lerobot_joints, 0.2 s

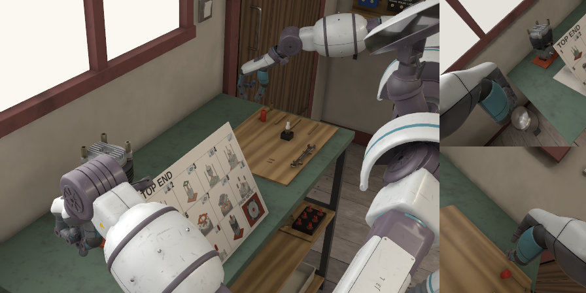R joints 81 94 -66 102 85 -39 8, 636 -636 127, 4 1 -100, 100 5 4, 11, tips 22 36 153, 23 81 155, 8 55 93. L joints 68 73 -20 105 87 -77 -8, 678 473 286, 0 0 -100, -87 50 0, 0, tips 29 -55 100, 26 -61 154, 8 -55 93. Torso joints 426. Base. Camera 178 1207 1038, 25 -82 -51, -95 -31 3
{"right_j1.pos": 81.4, "right_j2.pos": 94.1, "right_j3.pos": -65.5, "right_j4.pos": 101.9, "right_j5.pos": 84.8, "right_j6.pos": -38.7, "right_j7.pos": 8.2, "right_grip.pos": 10, "right_thumb_x.pos": 21.6, "right_thumb_y.pos": 35.8, "right_thumb_z.pos": 153.0, "right_index_x.pos": 23.0, "right_index_y.pos": 80.7, "right_index_z.pos": 154.9, "right_middle_x.pos": 8.5, "right_middle_y.pos": 54.5, "right_middle_z.pos": 93.0, "left_j1.pos": 68.4, "left_j2.pos": 73.1, "left_j3.pos": -19.9, "left_j4.pos": 104.7, "left_j5.pos": 87.1, "left_j6.pos": -77.2, "left_j7.pos": -7.7, "left_grip.pos": 0, "left_thumb_x.pos": 29.5, "left_thumb_y.pos": -55.0, "left_thumb_z.pos": 99.7, "left_index_x.pos": 26.0, "left_index_y.pos": -60.5, "left_index_z.pos": 154.0, "left_middle_x.pos": 8.3, "left_middle_y.pos": -54.8, "left_middle_z.pos": 93.0, "t1.pos": 426.3, "forward.pos": 0.0, "left.pos": 0.0, "turn_left.pos": 0.0}

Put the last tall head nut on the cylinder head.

{"right_j1.pos": 79.3, "right_j2.pos": 96.1, "right_j3.pos": -67.0, "right_j4.pos": 97.7, "right_j5.pos": 90.3, "right_j6.pos": -35.0, "right_j7.pos": 2.8, "right_grip.pos": 10, "right_thumb_x.pos": 21.7, "right_thumb_y.pos": 35.5, "right_thumb_z.pos": 153.0, "right_index_x.pos": 22.8, "right_index_y.pos": 81.2, "right_index_z.pos": 154.9, "right_middle_x.pos": 8.4, "right_middle_y.pos": 54.7, "right_middle_z.pos": 92.7, "left_j1.pos": 68.5, "left_j2.pos": 73.1, "left_j3.pos": -19.9, "left_j4.pos": 104.7, "left_j5.pos": 87.0, "left_j6.pos": -77.3, "left_j7.pos": -7.7, "left_grip.pos": 0, "left_thumb_x.pos": 29.6, "left_thumb_y.pos": -55.4, "left_thumb_z.pos": 99.8, "left_index_x.pos": 25.7, "left_index_y.pos": -59.8, "left_index_z.pos": 154.0, "left_middle_x.pos": 8.3, "left_middle_y.pos": -54.8, "left_middle_z.pos": 92.9, "t1.pos": 426.3, "forward.pos": 0.0, "left.pos": -0.1, "turn_left.pos": 0.0}
